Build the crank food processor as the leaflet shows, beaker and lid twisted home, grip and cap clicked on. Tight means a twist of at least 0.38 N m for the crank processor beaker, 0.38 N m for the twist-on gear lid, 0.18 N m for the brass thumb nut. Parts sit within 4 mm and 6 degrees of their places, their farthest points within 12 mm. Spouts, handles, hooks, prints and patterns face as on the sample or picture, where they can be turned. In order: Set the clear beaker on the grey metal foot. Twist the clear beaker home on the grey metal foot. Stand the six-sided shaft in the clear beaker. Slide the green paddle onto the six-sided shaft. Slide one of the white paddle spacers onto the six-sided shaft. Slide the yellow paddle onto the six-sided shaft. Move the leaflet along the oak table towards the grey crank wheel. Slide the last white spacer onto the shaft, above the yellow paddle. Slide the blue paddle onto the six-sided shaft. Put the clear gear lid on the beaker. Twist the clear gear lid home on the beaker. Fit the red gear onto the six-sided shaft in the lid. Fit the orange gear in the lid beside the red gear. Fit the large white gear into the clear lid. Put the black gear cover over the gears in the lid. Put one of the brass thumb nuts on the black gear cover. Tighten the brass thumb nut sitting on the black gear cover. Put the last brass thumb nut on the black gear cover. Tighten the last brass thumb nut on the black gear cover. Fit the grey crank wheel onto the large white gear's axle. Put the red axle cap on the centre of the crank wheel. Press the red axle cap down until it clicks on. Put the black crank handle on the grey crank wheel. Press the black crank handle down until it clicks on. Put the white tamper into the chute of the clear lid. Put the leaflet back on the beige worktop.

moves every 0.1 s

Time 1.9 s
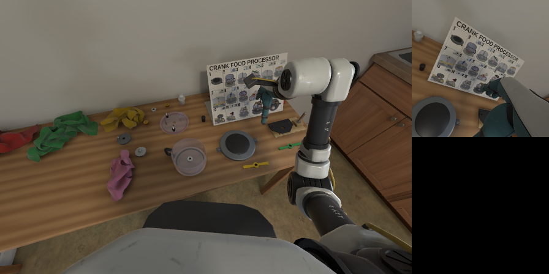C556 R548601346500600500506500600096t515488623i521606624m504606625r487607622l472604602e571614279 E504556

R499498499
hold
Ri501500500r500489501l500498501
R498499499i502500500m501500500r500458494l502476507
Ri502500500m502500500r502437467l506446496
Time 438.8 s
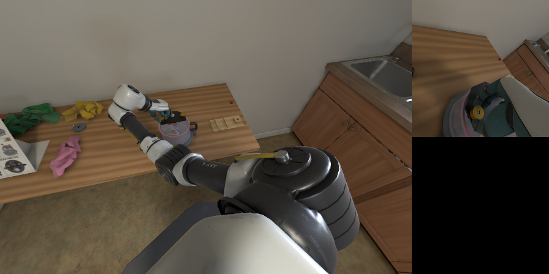C553 R445639381500600500574501568017t511531624i524562625m506563625r490540560l479540554e478605301 E457553

R501498500500542500500t508515496r500500497l500500498
R501498499500528500500
Rt511516496r500501498l500501498
hold
R502497498500501500500
Rr499501499l500501499
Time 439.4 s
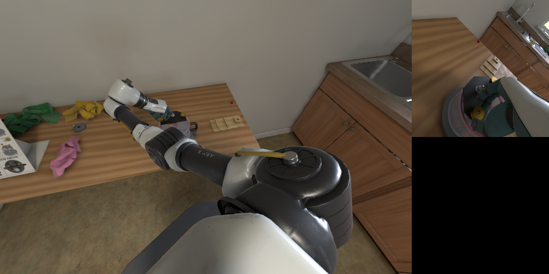C553 R446639381499600500591501541017t514531624i525562625m506563625r491541557l479541552e473593308 E457553

hold
R501498499500493500500t504509498i499497499m500496499r500501500
R501498499500477500500t500501500i500499500m500499500r501499501l500499501
R501498499500464500500t500498500i500502500m500502500
R501498499501455500500t499497500i500504500m500504500
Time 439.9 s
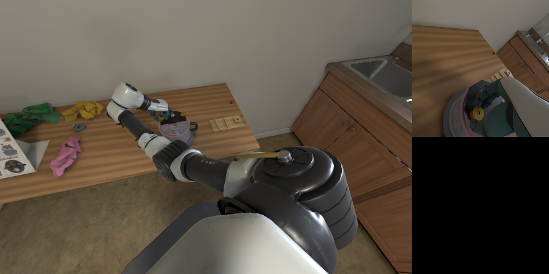C553 R446639381499600499571501570021t515527625i525563625m506564625r491540558l478540552e477602303 E457553

R500499498501448500500t499497500i500504500m500504500
R500499498501443500500t499499499m500502500
R501498499501442500500i500502500m500501500r500500502l501500502
R500498499501441500500t501500500r499500504l501498503
R500498499501441500500t501500500i499501500r499499503l500499505
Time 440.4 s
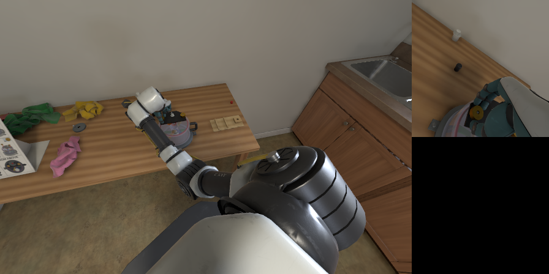C553 R446639381500600500479500598026t514526624i525567625m506567625r490540560l479539555e491618295 E457553

R500498498500442500500m501500500r499501504
R500498498500441500500r500501504l500500503
R499498498500440500500
R499498499500441500500r500500502l501500502
R500497499500455501500r500500502
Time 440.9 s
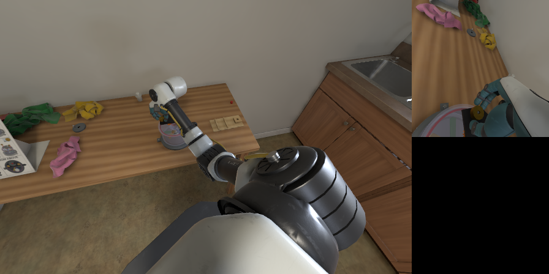C553 R445639381501600501406500533026t515526624i524567625m507567625r490541565l479539559e506617309 E457553

R500497498499478501500
hold
R500498498
hold
hold
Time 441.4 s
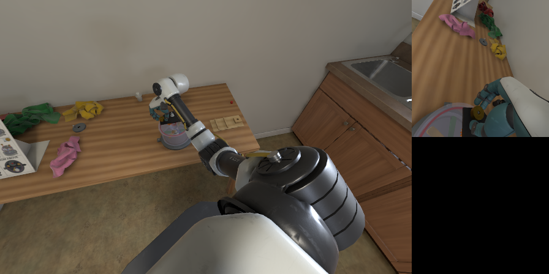C553 R445639381500600500403500523026t515526624i524567625m507567625r490541566l479539559e508615313 E457553

hold
hold
R500499499
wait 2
R500498499t500501500i500499500m500499500
R500498499500501500500t500505500i500495500m500495500
R500498499500502500500
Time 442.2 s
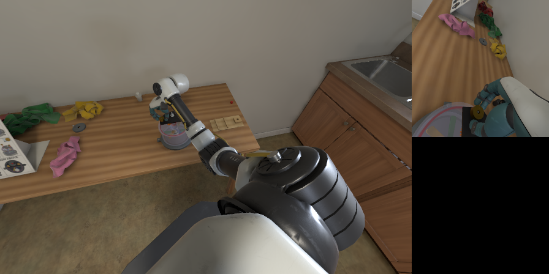C553 R445639381500600500403500523024t515527624i524566625m507566625r490541566l479539560e508615313 E457553

R499498498500504500500t500505500i500497500m500495500
R500498498500507500500t501504499i499497499m500498499
R500498498500513500500t502513496i499493498m499494497r500500498l500500498
R500499498500519500500t503522492i498489496m499490495r500500497
R500498498501523500500l501500497
